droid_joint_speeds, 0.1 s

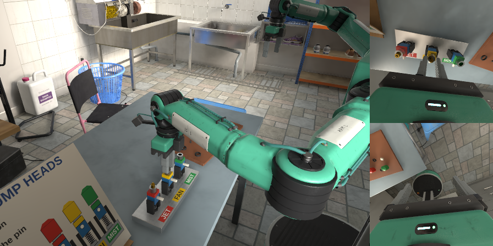R joints 112 39 -90 101 -70 100 -116, 549 -171 317, 0 0 -100, 0 -100 0, 110. L joints 85 88 -84 99 90 -90 27, 472 599 126, 0 0 -100, 28 -96 0, 21. Torso joints 553. Camera 30 1045 642, 56 -66 -50, -75 -66 3

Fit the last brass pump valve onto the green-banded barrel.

[0.00, 0.00, 0.00, 0.00, 0.00, 0.00, 0.00, 0.00, 0.08, -0.02, 0.13, 0.00, 0.03, -0.21, 0.02, 0.81, 0.000]
